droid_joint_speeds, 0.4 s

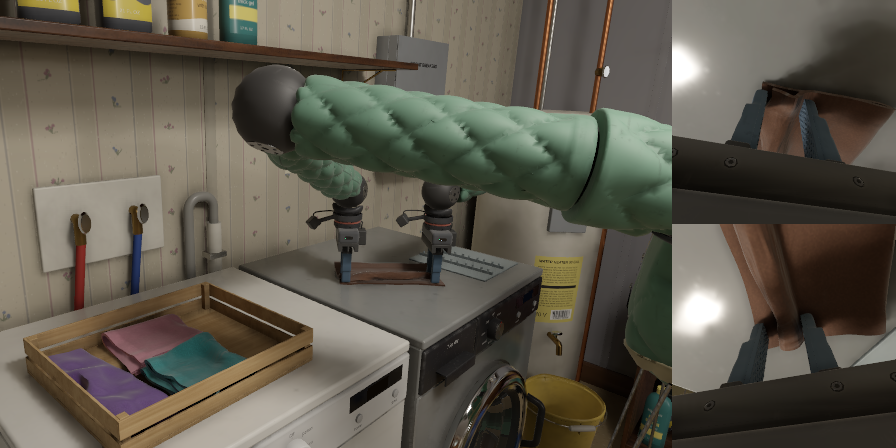R joints 86 41 -100 121 -99 81 -144, 626 -89 19, 0 0 -100, 71 -70 0, 34. L joints 101 30 -117 100 96 -67 112, 775 69 20, -1 0 -100, 71 -70 0, 34. Torso joints 653. Base. Camera 36 944 449, 64 -72 -26, -74 -67 4

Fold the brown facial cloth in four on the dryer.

[0.00, -0.01, 0.00, 0.02, -0.01, 0.00, 0.03, 0.66, 0.00, 0.02, 0.00, 0.03, -0.01, 0.00, 0.01, 0.66, 0.000, 0.000, 0.000, 0.000]
